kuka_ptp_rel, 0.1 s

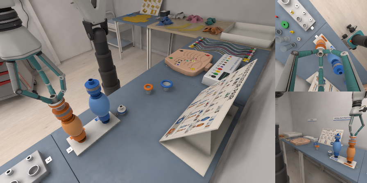R joints 78 82 -76 97 -92 92 88, 441 -462 271, 0 0 -100, -29 96 0, 15, tips 0 -16 199, 11 6 198, -12 6 198. Torso joints 475. Base. Camera 844 -484 540, -54 52 -67, 73 68 -6

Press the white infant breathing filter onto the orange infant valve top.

PTP_REL {A1 -0.26, A2 -0.08, A3 -0.12, A4 -0.21, A5 -0.07, A6 -0.36, A7 -0.13}
GRIP(0.4)
